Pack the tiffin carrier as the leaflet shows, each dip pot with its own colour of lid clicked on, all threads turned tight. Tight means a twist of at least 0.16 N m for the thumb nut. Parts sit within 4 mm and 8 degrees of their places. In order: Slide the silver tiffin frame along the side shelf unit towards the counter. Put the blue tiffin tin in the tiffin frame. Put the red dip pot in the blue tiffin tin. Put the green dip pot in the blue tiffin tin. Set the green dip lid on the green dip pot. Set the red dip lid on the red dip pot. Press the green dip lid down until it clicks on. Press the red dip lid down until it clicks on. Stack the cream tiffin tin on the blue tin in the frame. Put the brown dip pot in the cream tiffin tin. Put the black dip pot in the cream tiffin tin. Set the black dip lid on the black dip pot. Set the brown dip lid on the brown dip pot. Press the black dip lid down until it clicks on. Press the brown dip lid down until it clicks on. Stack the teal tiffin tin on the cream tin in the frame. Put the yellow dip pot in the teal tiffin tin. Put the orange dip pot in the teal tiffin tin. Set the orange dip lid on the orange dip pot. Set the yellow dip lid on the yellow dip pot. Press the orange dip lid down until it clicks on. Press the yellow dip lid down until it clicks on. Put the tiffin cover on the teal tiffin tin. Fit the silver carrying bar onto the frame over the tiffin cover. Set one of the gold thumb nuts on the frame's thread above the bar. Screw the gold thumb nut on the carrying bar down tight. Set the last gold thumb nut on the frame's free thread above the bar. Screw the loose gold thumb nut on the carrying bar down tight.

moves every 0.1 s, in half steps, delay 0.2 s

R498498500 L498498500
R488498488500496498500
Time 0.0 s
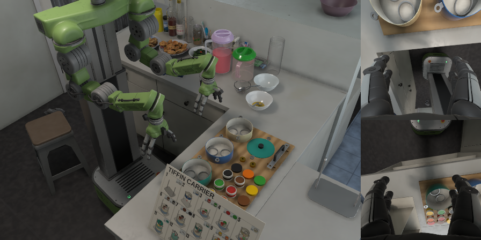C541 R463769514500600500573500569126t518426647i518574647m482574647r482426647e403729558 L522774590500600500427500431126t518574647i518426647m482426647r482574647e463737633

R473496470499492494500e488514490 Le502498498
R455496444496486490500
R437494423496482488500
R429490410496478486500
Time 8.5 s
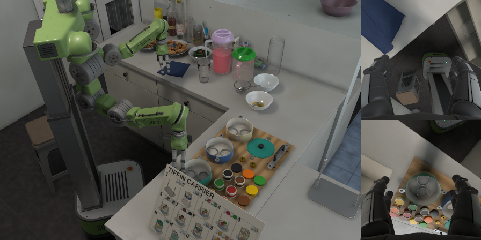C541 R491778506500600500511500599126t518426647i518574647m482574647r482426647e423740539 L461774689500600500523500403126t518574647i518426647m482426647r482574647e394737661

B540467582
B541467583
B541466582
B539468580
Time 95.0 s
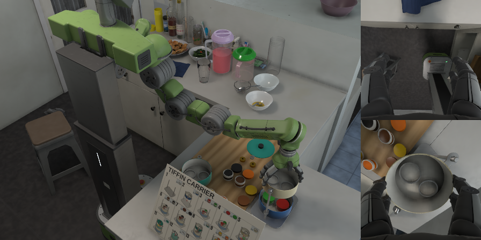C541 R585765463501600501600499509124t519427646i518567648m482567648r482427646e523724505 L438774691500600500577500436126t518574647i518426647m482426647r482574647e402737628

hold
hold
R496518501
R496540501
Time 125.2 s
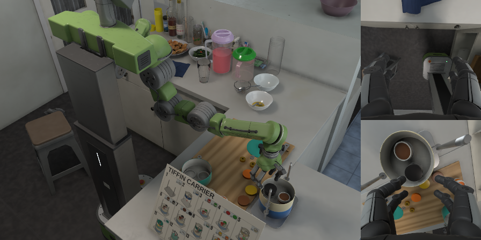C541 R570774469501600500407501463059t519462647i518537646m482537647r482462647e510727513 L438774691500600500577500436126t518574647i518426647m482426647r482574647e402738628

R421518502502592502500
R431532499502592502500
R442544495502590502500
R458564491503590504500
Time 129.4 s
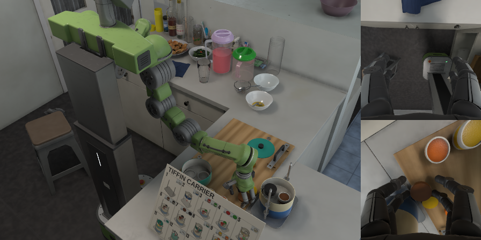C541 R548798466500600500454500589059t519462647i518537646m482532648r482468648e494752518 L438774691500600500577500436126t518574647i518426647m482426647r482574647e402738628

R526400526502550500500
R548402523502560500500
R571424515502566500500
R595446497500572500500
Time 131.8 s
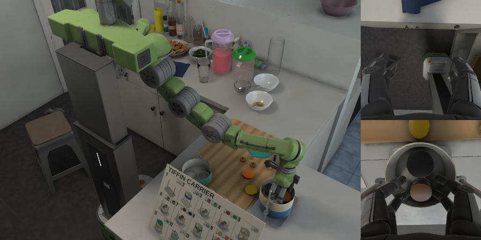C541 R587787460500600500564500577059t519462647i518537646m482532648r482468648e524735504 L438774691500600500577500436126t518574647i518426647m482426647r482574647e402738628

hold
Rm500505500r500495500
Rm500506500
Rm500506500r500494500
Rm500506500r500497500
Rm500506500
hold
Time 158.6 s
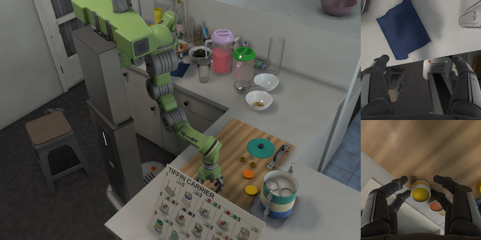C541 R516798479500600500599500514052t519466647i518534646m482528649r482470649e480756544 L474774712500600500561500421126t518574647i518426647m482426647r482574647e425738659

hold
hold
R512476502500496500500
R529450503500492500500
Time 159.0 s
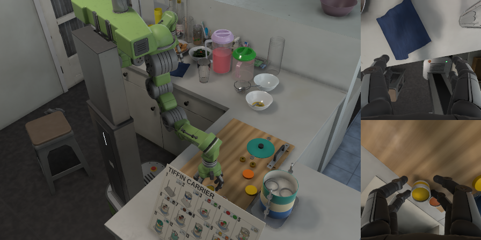C541 R516796479500600500599500514052t519466647i518534646m482528649r482470649e480755543 L474774712500600500561500421126t518574647i518426647m482426647r482574647e425738659

R553428500500486498500
R572418493502480500500
R588416482500476500500
R594422477500476500500
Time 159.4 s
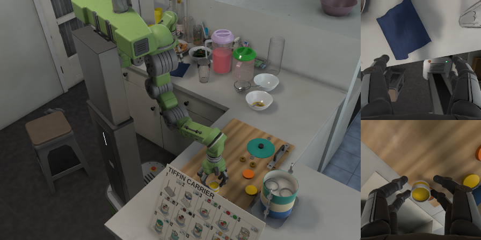C541 R524785479500600500598500521052t519466647i518534646m482528649r482470649e486746538 L474774712500600500561500421126t518574647i518426647m482426647r482574647e425738659

R597426474500474498500
R599428474500472498500
R601434472500470498500
R602440469500470498500
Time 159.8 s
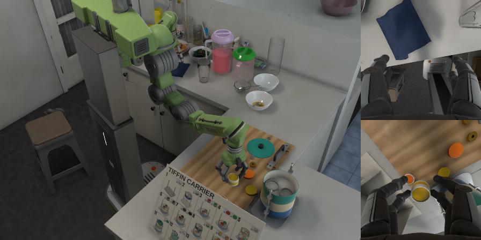C541 R544770474499600500592501538052t519466647i518534646m482528649r482470649e499732528 L474774712500600500561500421126t518574647i518426647m482426647r482574647e425738659

R606450467500470498500
R610462466499468496500
R606476465497468496500
R600488464497468496500
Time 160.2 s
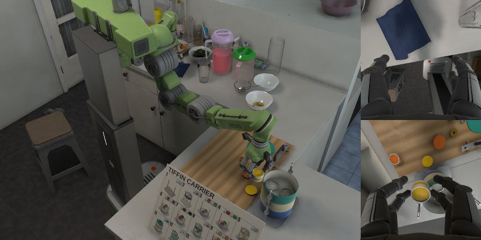C541 R563760469498600501584501555052t519466647i518534646m482528649r482470649e512722520 L474774712500600500561500421126t518574647i518426647m482426647r482574647e425738659

R582506467497474496500
R558526472497480494500
R532534483
R511530492497496494500
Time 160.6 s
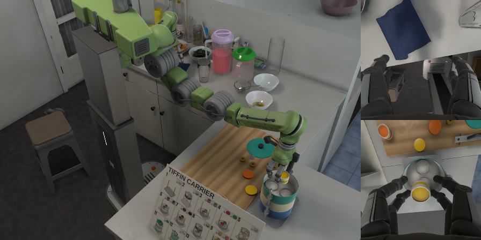C541 R585758461498600501568501573052t519466647i518534646m482528649r482470649e530709510 L474774712500600500561500421126t518574647i518426647m482426647r482574647e425738659

R500518498
hold
Re498462500
Re500460500
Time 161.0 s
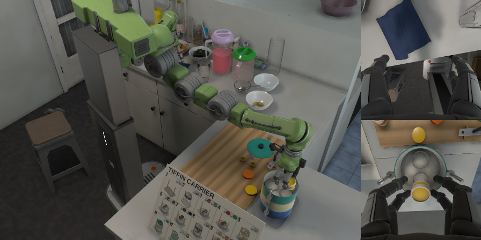C541 R588764460500600500566500575052t519466647i518534646m482528649r482470649e530710510 L474774712500600500561500421126t518574647i518426647m482426647r482574647e425738659

Re500458500
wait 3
R494496501
hold
Re500458500
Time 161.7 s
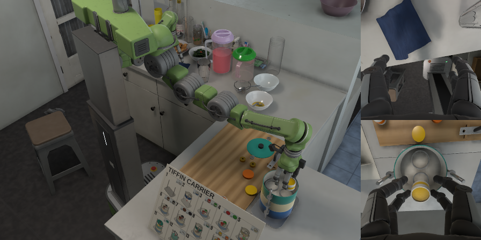C541 R588764460500600500566500575052t519466647i518534646m482528649r482470649e530711510 L474774712500600500561500421126t518574647i518426647m482426647r482574647e425738659

hold
R496502501
R496514503
R497526505
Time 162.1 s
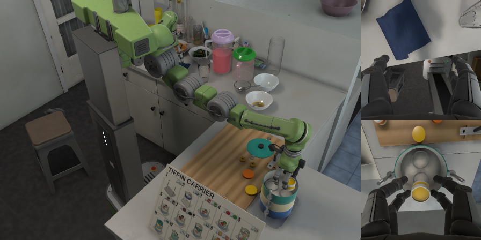C541 R588764460500600500566500575052t519466647i518534646m482528649r482470649e530711510 L474774712500600500561500421126t518574647i518426647m482426647r482574647e425738659

R497534505
R496536501
R496536501
R496532501
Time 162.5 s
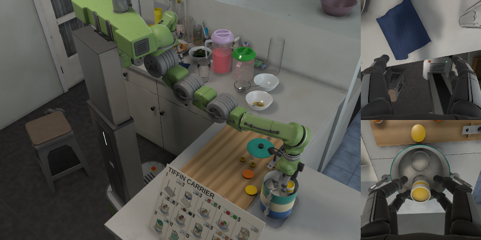C541 R588771460500600500566500575052t519466647i518534646m482528649r482470649e529714510 L474774712500600500561500421126t518574647i518426647m482426647r482574647e425738659

R496526501
R496516501
R498506500
R498500500
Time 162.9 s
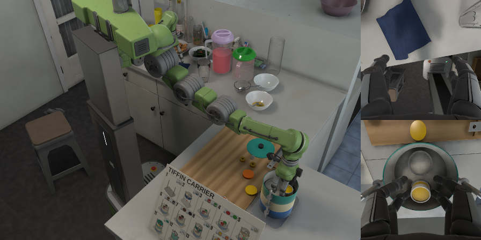C541 R588777460500600500566500575052t519466647i518534646m482528649r482470649e529717511 L474774712500600500561500421126t518574647i518426647m482426647r482574647e425738659

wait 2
Rm500505500r500501500
Rr500501500
Rm500505500r500501500
Rm500505500r500499500
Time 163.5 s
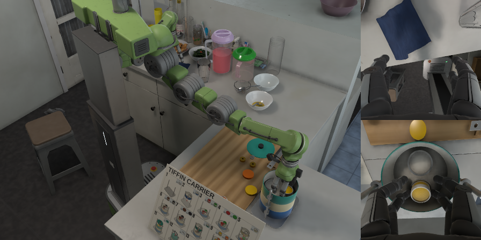C541 R588777460500600500566500575052t519466647i518534646m482530649r482470649e529717511 L474774712500600500561500421126t518574647i518426647m482426647r482574647e425738659

Rm500505500
Rm500505500
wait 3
R498470502
R496440503
R489420506500494500500m500499500r500501500
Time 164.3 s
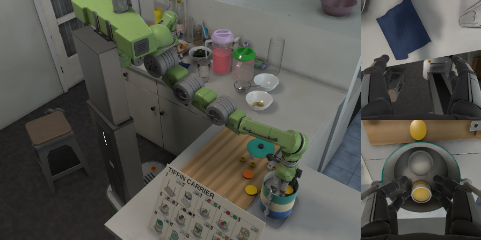C541 R588776460500600500566500575052t519466647i518534646m482533649r482470649e529717511 L474774712500600500561500421126t518574647i518426647m482426647r482574647e425738659

R474422512500484502500m500497499r500499499
R445434521500462502500m500498499r500497499
R415454528500440502500m500501499r500497499
R393484527502422502500m500501499r500497499
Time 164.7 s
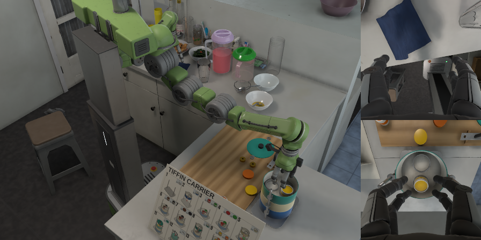C541 R585762462500600499560500580052t519466647i518534646m482533648r482470649e528715511 L474774712500600500561500421126t518574647i518426647m482426647r482574647e425738659

R386510520502412502500
R392534509503408504500r500499499
R403550499503406504500m500500499r500500499
R418560491501404504500r500501499
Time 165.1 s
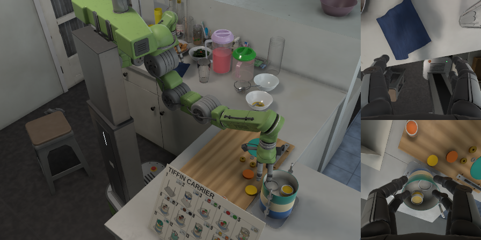C541 R564760466501600499509501600052t519466647i518534646m482533647r482467648e514721518 L474774712500600500561500421126t518574647i518426647m482426647r482574647e425738659

R425566488500406502500
R433566486500406502500
R435568488500406502500
R437568488500408502500
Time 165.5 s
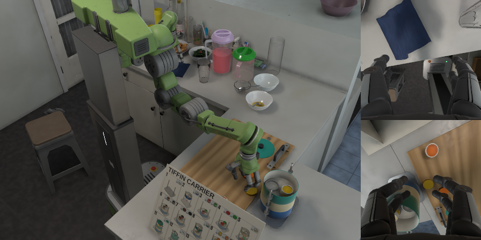C541 R547774464500600500438500579052t519466647i518534646m482533646r482467647e500729523 L474774712500600500561500421126t518574647i518426647m482426647r482574647e425738659

R439568487500408500500
R443564487500412500500
R447558488500420500500
R460542492498442500500
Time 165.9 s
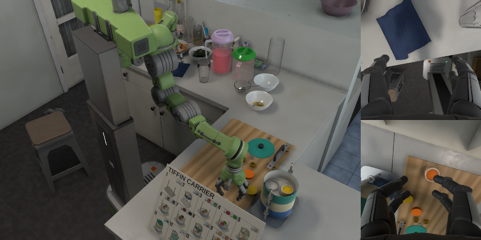C541 R535789461500600501403500525052t519466647i518534646m482533646r482468647e493734525 L474774712500600500561500421126t518574647i518426647m482426647r482574647e425738659

R475526496498464500500
R488510498500482500500
Re498480502
Re498482502
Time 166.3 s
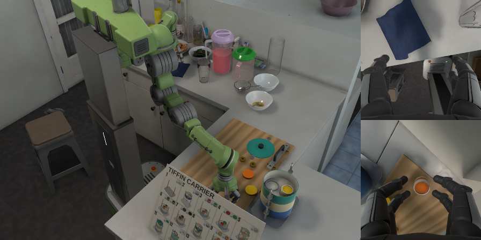C541 R529795460500600500400500494052t519466647i518534646m482533646r482468647e490736526 L474774712500600500561500421126t518574647i518426647m482426647r482574647e425738659

hold
hold
R496518503m500501500r500498500
R496534503
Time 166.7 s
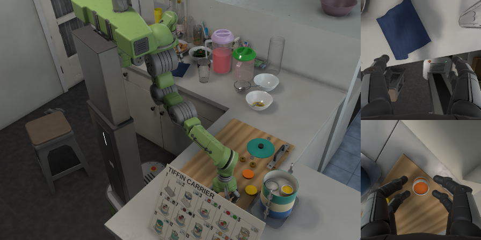C541 R529795460500600500400500494052t519466647i518534646m482533646r482468647e490734526 L474774712500600500561500421126t518574647i518426647m482426647r482574647e425738659

R496538503
R498528500498500498500
R498516502
hold
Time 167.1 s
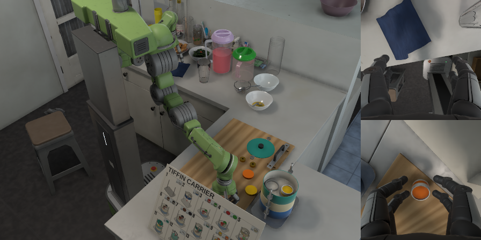C541 R529802460500600500400500494052t519466647i518534646m482534646r482466647e490737526 L474774712500600500561500421126t518574647i518426647m482426647r482574647e425738659

hold
hold
Rm500495500r500505500
Rm500497501r500503501
Rm500497501r500503501
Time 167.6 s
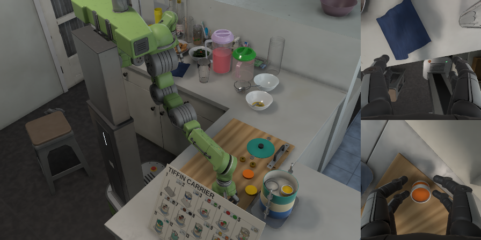C541 R529803460500600500400500494052t519466647i518534646m482534646r482466647e490738527 L474774712500600500561500421126t518574647i518426647m482426647r482574647e425738659

Rm500497501r500503501
Rm500497501r500504501
Rm500497500
Rm500496500r500504500
Rm500496501r500505500
Rm500497501
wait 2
R498488500m500496499
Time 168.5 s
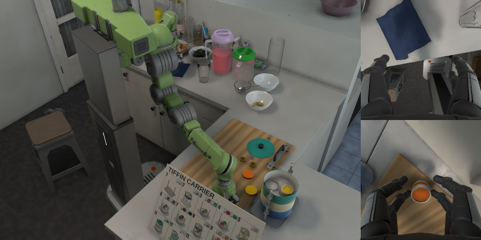C541 R529803460500600500400500494052t519466647i518534646m482529649r482471649e490737527 L474774712500600500561500421126t518574647i518426647m482426647r482574647e425738659

R498476500
R498466500
R498464500
R498472500
hold
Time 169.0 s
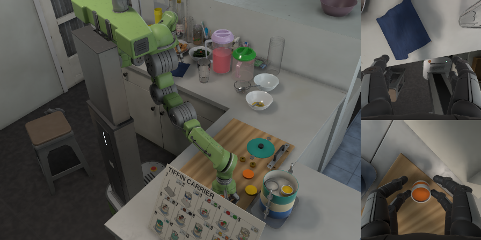C541 R529798460500600500400500494052t519466647i518534646m482529649r482471649e490735527 L474774712500600500561500421126t518574647i518426647m482426647r482574647e425738659

hold
hold
hold
hold
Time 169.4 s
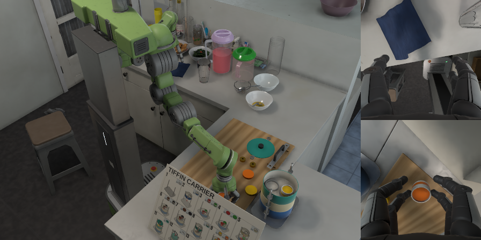C541 R529796460500600500400500494052t519466647i518534646m482529649r482471649e490735527 L474774712500600500561500421126t518574647i518426647m482426647r482574647e425738659

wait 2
R513478504500492500500
R527454506500482500500
R546426509500472500500
R556412509500464500500
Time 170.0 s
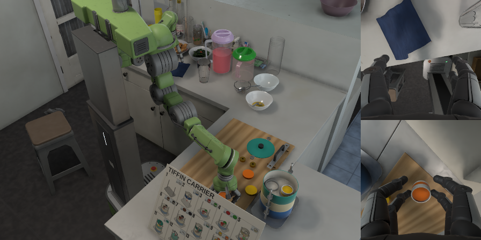C541 R532792461500600500401500488052t519466647i518534646m482529649r482471649e491732526 L474774712500600500561500421126t518574647i518426647m482426647r482574647e425738659

R565404512500460500500
R569404511502460500500e544448481
R577410512502462500500e551456478
R585420511502462500500e559460474
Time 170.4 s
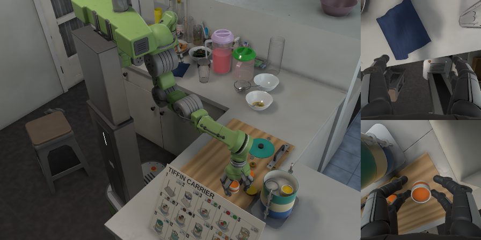C541 R543776463500600499406500466052t519466647i518534646m482529649r482471649e496725525 L474774712500600500561500421126t518574647i518426647m482426647r482574647e425738659

R595434509500462500500e565456475
R602448506500464498500e571458474
R606466503500466498500e575466474 Le500498500
R601482500500468498500
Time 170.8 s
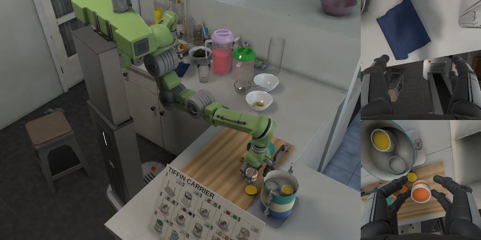C541 R562761465499600500419499442052t519466647i518534646m482529649r482471649e508715520 L474774712500600500561500421126t518574647i518426647m482426647r482574647e425738659

R579504500500476498500
R550524498499484496500
R522532499499492496500
R504524497
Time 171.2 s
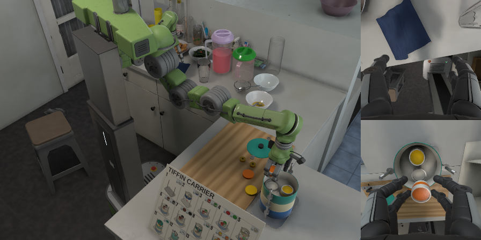C541 R581759465498600501432500426052t519466647i518534646m482529649r482471649e523708515 L474774712500600500561500421126t518574647i518426647m482426647r482574647e425738659

R496514499
R496504499498500498500
hold
hold
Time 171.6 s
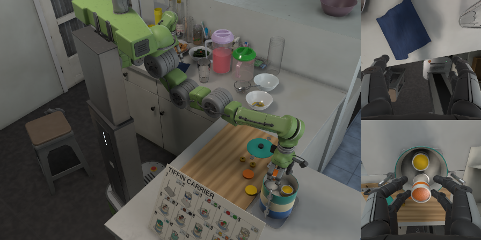C541 R583764465500600500434500425052t519466647i518534646m482529649r482471649e525710514 L474774712500600500561500421126t518574647i518426647m482426647r482574647e425738659

R496512501
R496524501
R494534501
R496534501
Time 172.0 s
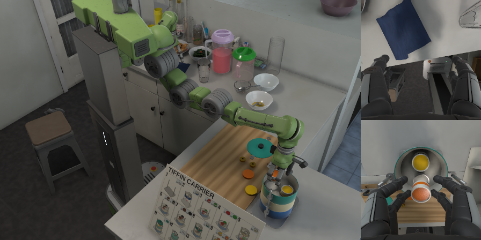C541 R583766465500600500434500425052t519466647i518534646m482529649r482471649e525711515 L474774712500600500561500421126t518574647i518426647m482426647r482574647e425738659

R496538501
R498536500
R498528500
R496518501
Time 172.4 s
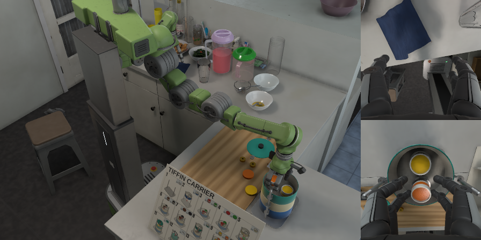C541 R583773465500600500434500425052t519466647i518534646m482529649r482471649e524715515 L474774712500600500561500421126t518574647i518426647m482426647r482574647e425738659

R496508501
hold
R498500500
hold
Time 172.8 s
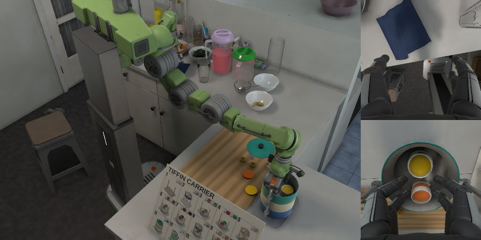C541 R583777465500600500434500425052t519466647i518534646m482529649r482471649e524718515 L474774712500600500561500421126t518574647i518426647m482426647r482574647e425738659

Rm500502500r500498500
Rm500504500r500496500
Rm500505500r500495500
hold
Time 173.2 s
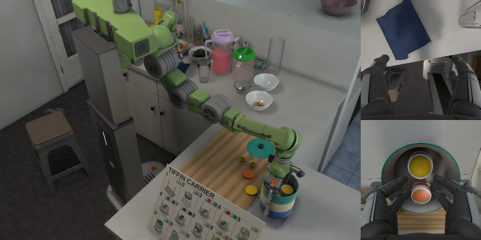C541 R583777465500600500434500425052t519466647i518534646m482531649r482470649e524718515 L474774712500600500561500421126t518574647i518426647m482426647r482574647e425738659

hold
Rr500498500
Rm500501500r500499500
Rr500500499
Rm500499500r500501500
Rr500501500
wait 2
R498470500
R496444503
R489434506500502500500r500499500
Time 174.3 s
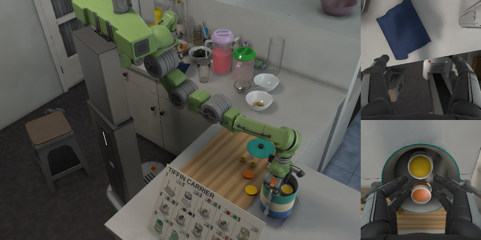C541 R583777465500600500434500425052t519466647i518534646m482531649r482470649e524717515 L474774712500600500561500421126t518574647i518426647m482426647r482574647e425738659

R474444516500506500500m500501499r500498499
R444456531500514500500m500502499r500497499
R415472548500522500500m500503499
R394498557502530502500m500502499r500499499
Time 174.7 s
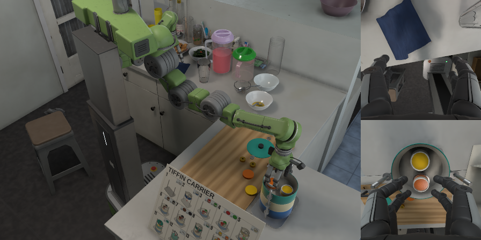C541 R580765467501600499432500427052t519466647i518534646m482531648r482469648e520715518 L474774712500600500561500421126t518574647i518426647m482426647r482574647e425738659

R389522554503540504500m500500499
R397556543503556504500r500500499
R408580531503568504500
R416598521503576504500
